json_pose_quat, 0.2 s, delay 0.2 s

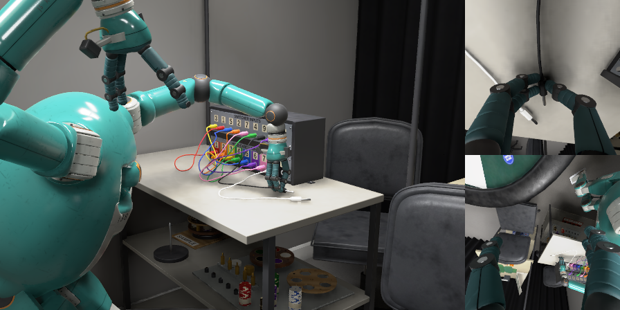R 280 -402 392, 25 25 -94, -83 55 -7, 126, tips 0 -75 146, 12 74 147, -12 74 147. L 572 304 24, 6 -3 -100, 65 76 1, 6, tips 0 12 145, 12 -11 146, -12 -11 147. Base. Camera 422 -1218 490, 0 97 -23, 100 0 0
{"right": {"position": [0.280, -0.402, 0.392], "rotation": [0.169, -0.469, 0.865, 0.050], "gripper": 0.126, "thumb": [0.000, -0.075, 0.146], "index": [0.012, 0.074, 0.147], "middle": [-0.012, 0.074, 0.147]}, "left": {"position": [0.572, 0.304, 0.024], "rotation": [0.034, 0.345, 0.938, -0.005], "gripper": 0.006, "thumb": [0.000, 0.012, 0.145], "index": [0.012, -0.011, 0.146], "middle": [-0.012, -0.011, 0.147]}, "base": [0.000, 0.000, 0.000]}

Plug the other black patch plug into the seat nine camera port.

{"left": {"position": [0.550, 0.321, 0.049], "rotation": [0.016, 0.137, 0.989, 0.053], "gripper": 0.000, "thumb": [0.000, -0.009, 0.134], "index": [0.012, 0.004, 0.138], "middle": [-0.012, 0.009, 0.138]}}
